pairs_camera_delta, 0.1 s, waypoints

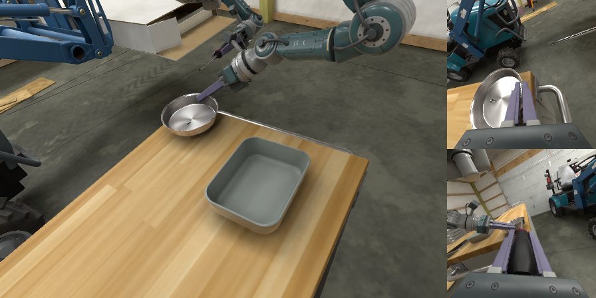R -11 -303 842, -53 65 -54, -67 7 74, 30. L -58 -144 734, -71 34 61, 50 -37 79, 3. Camera 1395, -14 -71 -69

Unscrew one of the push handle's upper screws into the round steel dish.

R: position x=-1 y=+1 z=+0 grip=-30 | L: position x=+1 y=+8 z=+6 rotation rx=-0.1 ry=+0.1 rz=-0.2 grip=-3
